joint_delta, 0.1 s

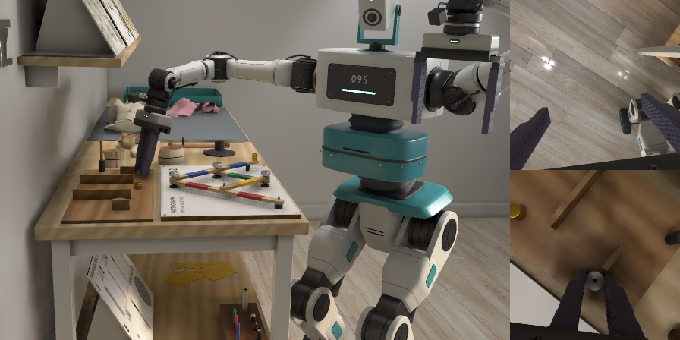R joints 97 82 -101 98 -96 73 27, 471 -496 25, 25 -5 -97, -18 -98 0, 25. L joints -33 125 54 89 119 -105 27, 426 370 273, 0 0 -100, 0 -100 0, 128. Torso joints 217. Base. Camera 1542 821 452, -74 -62 -24, -65 76 3

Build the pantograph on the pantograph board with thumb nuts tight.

R504501504506502507496475 B500500500
